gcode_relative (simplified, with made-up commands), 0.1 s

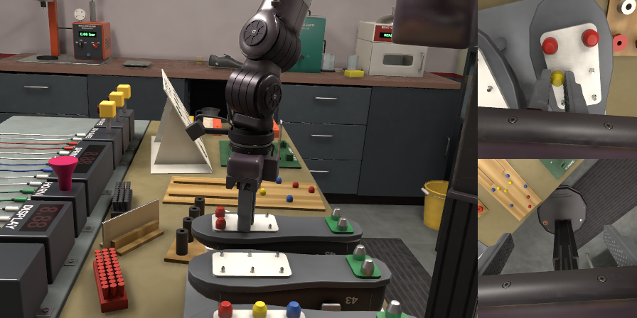R 377 24 589, 0 0 -100, 0 -100 0, 110. L 140 692 153, 0 0 -100, 39 -92 0, 15. Base. Camera -238 1269 487, 54 -78 -32, -81 -58 5

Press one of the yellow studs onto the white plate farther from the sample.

T2 G91 G1 X0.0 Y0.1 Z0.0 A-0.3 B0.0 C0.2 S27.4
